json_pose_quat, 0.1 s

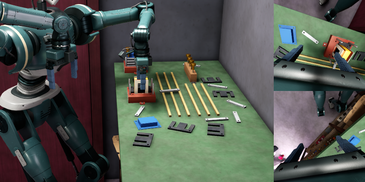R 291 -198 1052, 0 0 -100, 0 100 0, 110. L 373 209 922, 0 1 -100, -62 78 1, 107. Base. Camera 1258 -1295 1623, -47 79 -39, 86 52 0
{"right": {"position": [0.291, -0.198, 1.052], "rotation": [0.001, 0.000, 1.000, 0.001], "gripper": 0.110}, "left": {"position": [0.373, 0.209, 0.922], "rotation": [0.001, -0.329, 0.944, 0.003], "gripper": 0.107}, "base": [0.000, 0.000, 0.000]}

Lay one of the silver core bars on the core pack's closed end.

{"right": {"rotation": [0.000, 0.000, 1.000, 0.001]}, "left": {"position": [0.394, 0.176, 0.880], "rotation": [0.003, -0.173, 0.985, -0.001]}}
